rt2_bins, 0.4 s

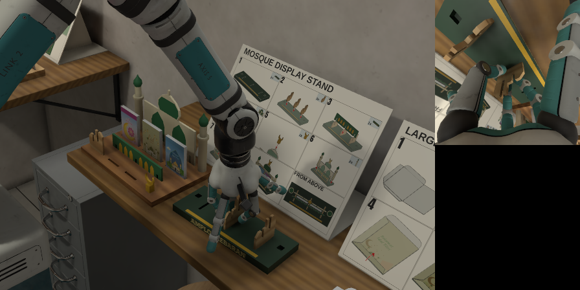R 579 -99 42, 12 3 -99, -5 100 2, 19, tips 0 -17 146, 111 -36 131, 11 14 147, -10 14 147, -110 -36 132. Base. Camera -108 -725 811, 59 59 -54, 73 -69 4

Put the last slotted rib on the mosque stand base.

0 127 128 159 128 129 127 224 128 128 128 129 128 127 128 128 128 128 128 128 127 128 127 128 128 128
